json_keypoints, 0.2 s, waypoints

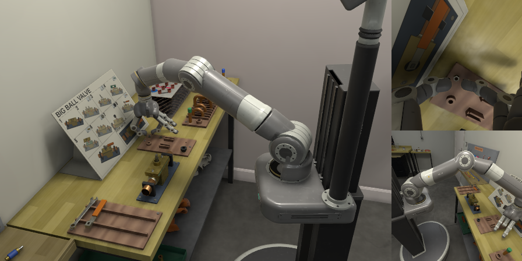R 612 -438 18, 0 0 -100, -96 -27 0, 17, tips 0 -22 158, 30 125 157, 0 18 160, -30 120 161. Base. Camera 306 1044 932, 5 -85 -52, -100 -3 -4
{"arm": {"points": [612.1, -438.4, 137.8, 629.9, -433.2, 17.8, 594.5, -442.9, 17.7], "thumb": [0.0, -21.6, 157.8], "index": [30.3, 125.0, 156.5], "middle": [0.0, 18.3, 160.1], "ring": [-30.3, 120.2, 160.9]}, "base": [0.0, 0.0, 0.000]}

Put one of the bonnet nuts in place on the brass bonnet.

{"arm": {"points": [612.0, -438.3, 126.6, 629.7, -433.4, 6.6, 594.8, -442.9, 6.5], "thumb": [0.0, -21.2, 157.8], "index": [30.3, 124.8, 156.8], "middle": [0.0, 18.6, 160.5], "ring": [-30.3, 125.3, 156.9]}}
